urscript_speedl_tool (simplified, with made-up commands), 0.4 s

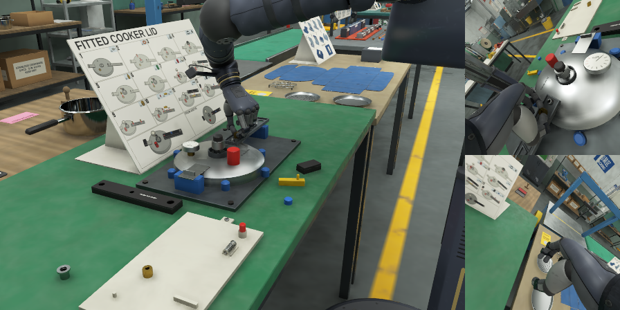R 375 145 1499, 0 100 0, -82 0 58, 40, tips 15 19 124, 24 75 125, 6 74 125, -10 40 66, -21 39 60. L 10 402 1058, 1 100 1, -53 0 85, 4, tips 17 -33 106, 19 -59 108, 6 -45 63, -10 -43 56, -22 -42 51. Camera 457, 0 39 92, 100 1 0

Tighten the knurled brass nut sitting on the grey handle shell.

right: speedl(in_tool([0.000, 0.000, 0.000, 0.00, 0.00, 0.00]), a=5)
right: rq_move(147)
right: set_thumb([0.000, 0.000, 0.000])
right: set_index([0.000, 0.000, 0.000])
right: set_middle([0.000, 0.000, 0.000])
right: set_ring([0.000, 0.000, 0.000])
right: set_little([0.000, 0.000, 0.000])
left: speedl(in_tool([0.002, 0.000, 0.000, 0.00, 0.00, 0.90]), a=5)
left: rq_move(255)
left: set_thumb([0.000, 0.007, 0.004])
left: set_index([-0.002, -0.008, 0.006])
left: set_middle([0.000, 0.000, 0.000])
left: set_ring([0.000, 0.000, 0.000])
left: set_little([0.000, 0.000, 0.000])
